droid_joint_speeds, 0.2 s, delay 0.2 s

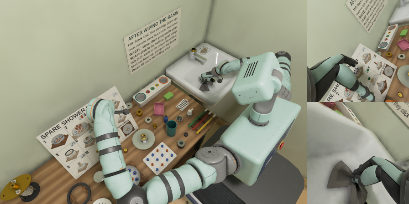R joints 39 87 -46 117 69 -45 46, 491 -322 2, 0 0 -100, 94 34 0, 0, tips 13 32 104, 20 41 105, 5 42 105. L joints 73 98 -33 99 129 -90 32, 519 382 314, 0 0 -100, -94 34 0, 81, tips 13 10 103, 18 -89 104, 3 -90 105. Torso joints 167. Base. Camera 67 517 968, 46 -39 -80, -68 -73 -4

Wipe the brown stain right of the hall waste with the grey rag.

[-0.27, 0.27, 0.08, 0.29, -0.20, 0.20, 0.17, 1.00, 0.000, 0.000, 0.000, 0.000, 0.000, 0.000, 0.000, 0.000, 0.000, 0.00, 0.01, 0.00, 0.01, 0.00, 0.00, 0.00, 0.00, 0.000, 0.000, 0.000, 0.000, 0.000, 0.000, 0.000, 0.000, 0.000, 0.000, 0.000, 0.000, 0.00]
